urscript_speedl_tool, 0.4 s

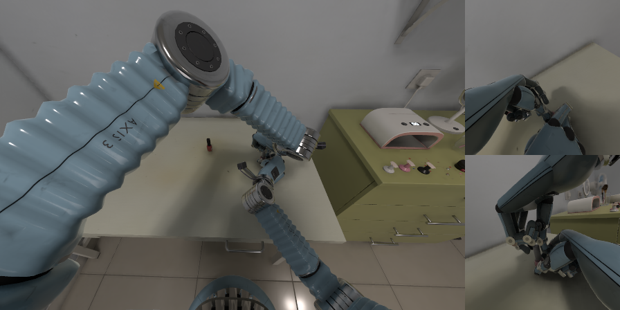R 128 487 415, -37 64 67, 83 -9 54, 0, tips 18 73 128, 16 107 128, 6 64 80, -10 64 58, -22 63 51. L 127 442 422, 1 100 -1, 32 -1 -95, 26, tips 16 -68 127, 26 -109 128, 7 -110 127, -9 -63 71, -20 -60 62. Camera 509, 0 74 67, 100 0 0

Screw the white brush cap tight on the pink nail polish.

speedl(in_tool([0.000, 0.000, 0.000, 0.00, 0.00, 0.00]), a=5) # right
rq_move(254) # right
set_thumb([0.000, 0.000, 0.000]) # right
set_index([0.000, 0.000, 0.000]) # right
set_middle([0.000, 0.000, 0.000]) # right
set_ring([0.000, 0.000, 0.000]) # right
set_little([0.000, 0.000, 0.000]) # right
speedl(in_tool([-0.001, 0.002, 0.001, -0.01, 0.00, -0.06]), a=5) # left
rq_move(195) # left
set_thumb([0.000, 0.000, 0.000]) # left
set_index([0.000, 0.000, 0.000]) # left
set_middle([0.000, 0.000, 0.000]) # left
set_ring([0.000, 0.000, 0.000]) # left
set_little([0.000, 0.000, 0.000]) # left
